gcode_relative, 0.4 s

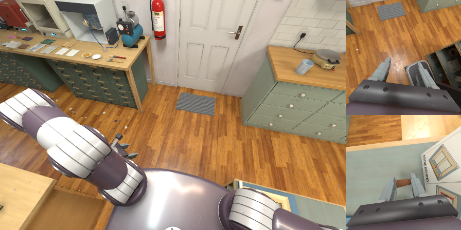R -56 -744 77, 4 -58 -81, -100 -9 1, 39. L 233 305 213, 50 -28 -82, -50 -87 -1, 66. Base. Camera 10 16 930, 57 14 -81, 23 -97 0

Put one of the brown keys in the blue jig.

T1 G91 G1 X70.4 Y49.5 Z24.0 A0.1 B0.1 C15.8 S28.6
T2 G91 G1 X0.4 Y0.1 Z-0.1
